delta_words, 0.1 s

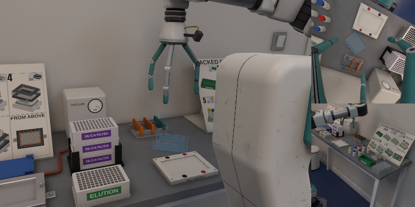R 54 207 766, 0 100 0, -96 0 -29, 153, tips 0 -83 200, 72 41 200, -72 41 200. Camera 413, 1 30 95, 100 -4 0

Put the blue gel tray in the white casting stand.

R right 17 down 52 away 20 cw 12 close 20t500511500i490495500m510495500
